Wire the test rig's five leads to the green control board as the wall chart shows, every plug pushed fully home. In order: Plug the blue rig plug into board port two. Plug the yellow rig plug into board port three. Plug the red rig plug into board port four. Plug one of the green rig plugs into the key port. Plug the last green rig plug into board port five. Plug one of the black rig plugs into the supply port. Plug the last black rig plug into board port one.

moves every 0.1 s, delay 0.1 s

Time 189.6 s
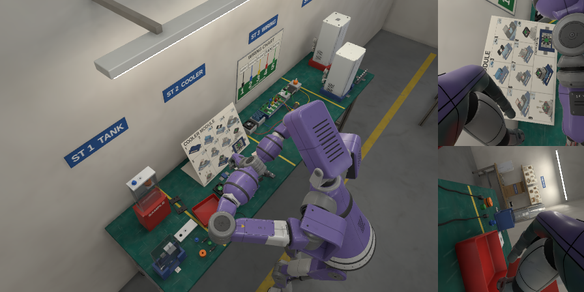C551 R512840445431573498469469410014t515527624i515567625m507544574r490540566e599774511 L519788447453588497507500400009t516471625i515436626m507456574r490459566e507746358

hold
hold
R500500501
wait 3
R498499497499501500500
R493496488493505499500
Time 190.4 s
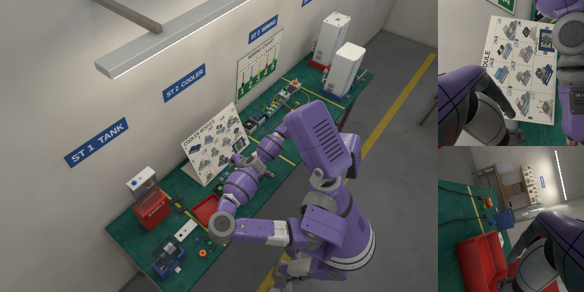C551 R512840445431573498469469410014t515527624i515567625m507544574r490540566e599774511 L519788447453588497507500400009t516471625i515436626m507456574r490459566e506746358

R485492473482512497500
R478489458470519493500
R473487446459526488500e476535470
R473488441451532482500
R478493441447536476500
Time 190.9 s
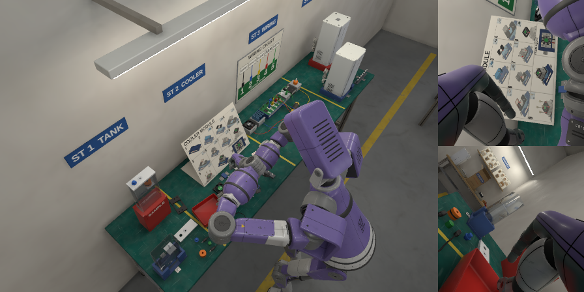C551 R502835426439577482440440447014t515527624i515567625m507544574r490540566e590788499 L519788447453588497507500400009t516471625i515436626m507456574r490459566e506746358

R486500442446538471500 L500500500
R496506449452536468500
R504510453457532467500
R509511460465525471500
R510509472477517479500
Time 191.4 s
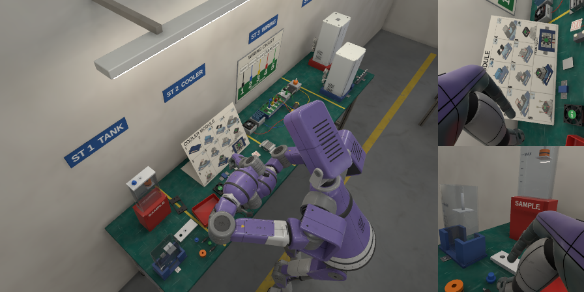C551 R499836398459574446411479540014t515527624i515567625m507544574r490540566e586809473 L519788447453588497507500400009t516471625i515436626m507456574r490459566e506746358

R507505485488509488500
R503501494496504495500
hold
R500500500500500500500
hold
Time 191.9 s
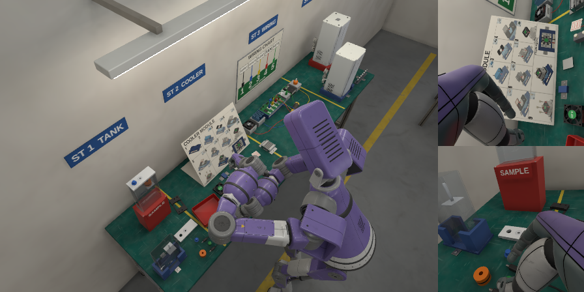C551 R502838392463571440415500552014t515527624i515567625m507544574r490540566e586811468 L519788447453588497507500400009t516471625i515436626m507456574r490459566e506746358

R500505500e499499501
R499518498e501502497
R498528497e504506493
R498532496e506508490
R499526497e505506492
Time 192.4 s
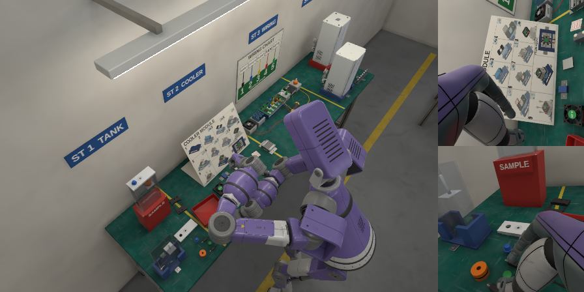C551 R501846391463571440415500552014t515527624i515567625m507544574r490540566e587813465 L519789447453588497507500400009t516471625i515436626m507456574r490459566e506746358

R500514499
hold
hold
R495507493
R491514487
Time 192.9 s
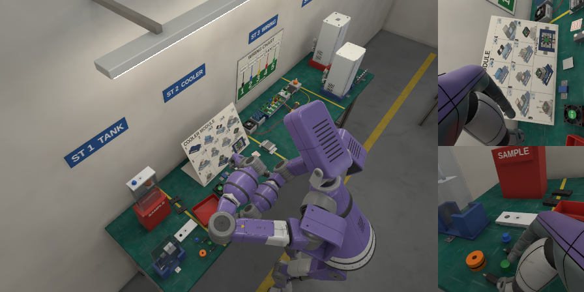C551 R501851390463571440415500552014t515527624i515567625m507544574r490540566e588814463 L519788447453588497507500400009t516471625i515436626m507456574r490459566e506746358

R490517485500501500500
R492515488
R495514491
R496514494i499503501
Ri499504501
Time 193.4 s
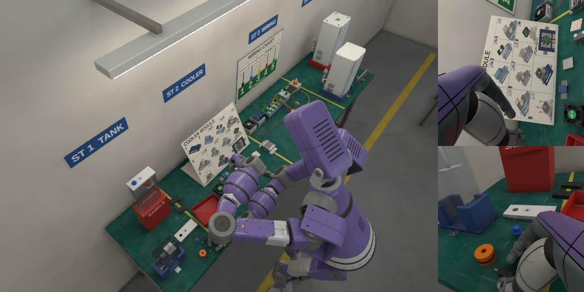C551 R496858383462570439415499552012t515527624i516563625m507544574r490540566e586815454 L519788447453588497507500400009t516471625i515436626m507456574r490459566e506746358

R499507501i498506501
Rt499500500i498506501
hold
Ri498507501
R500503503i498507501
R500501503i498508501
Rt499500500
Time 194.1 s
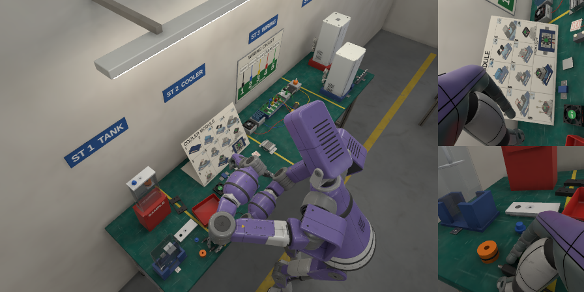C551 R496859382463570440415499552013t515527624i515565625m507544574r490540566e586815453 L519788447453588497507500400009t516471625i515436626m507456574r490459566e506746358

Ri498508500
R499502504
hold
Rt500503500i499501501
Rt500505500i500498501
Rt500505500i500497500
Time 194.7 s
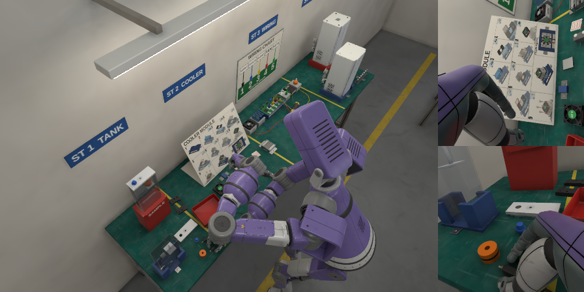C551 R496859382463570440415499552011t515529624i515566626m507544574r490540566e586815453 L519788447453588497507500400009t516471625i515436626m507456574r490459566e506746358

Rt500504500i500494500
Rt500504500i500494500
Rt500504500
Rt500504500i500493500
Rt500503499i500496499
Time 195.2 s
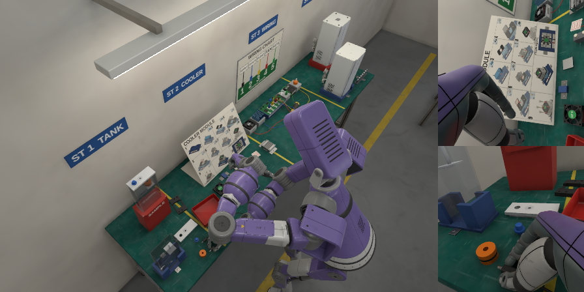C551 R496859383463570440415500552003t515534625i516560626m507544574r490540566e586815454 L519788447453588497507500400009t516471625i515436626m507456574r490459566e506746358

Rt501509497i502490496m500500498r500501498
Rt501515494i503485493m500500497r500500497
Rt501517494i503484494m500500497
Rt501517494i502485494m500500497r500500497
Rm500500497r500500497
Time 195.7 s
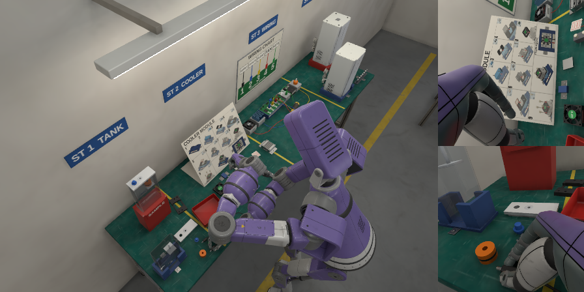C551 R496859383463571440415500553000t516535624i517557625m507544571r490540563e586815454 L519788447453588497507500400009t516471625i515436626m507456574r490459566e506746358

Rm500500497
Rm500500497r500501497
hold
Rm500500497r500501497
hold
Rm500500497r500501498
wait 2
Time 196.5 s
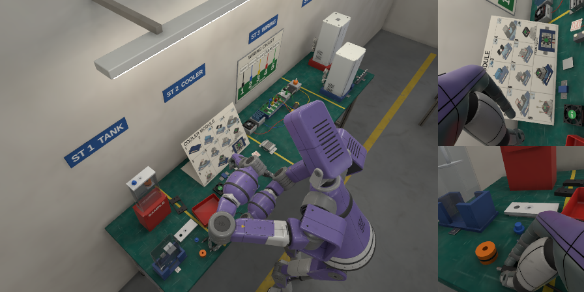C551 R496859383463571440415500552000t515535624i516557625m507544564r490542557e586815454 L519788447453588497507500400009t516471625i515436626m507456574r490459566e506746358

Rm500501499r500501499
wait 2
R501495502
R502489503e497497508
R503482503t502514495i502487495e496495511
R504479503t502509498i501492498
R504480504t502507498i501494498
